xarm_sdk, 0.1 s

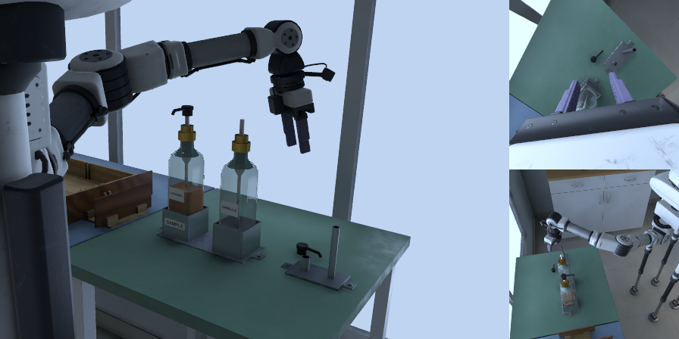R 866 -219 266, 15 -19 -97, -79 -61 0, 54. Base. Camera -139 -397 491, 93 25 -27, 27 -96 5
arm.set_servo_cartesian([866.1, -218.7, 265.6, -179.9, -14.2, -52.6])
arm.set_gripper_position(418)
base.move(0.0, 0.0, 0.0)

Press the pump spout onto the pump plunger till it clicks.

arm.set_servo_cartesian([871.8, -236.1, 232.2, -179.9, -16.8, -32.2])
base.move(-0.2, 0.1, 0.0)
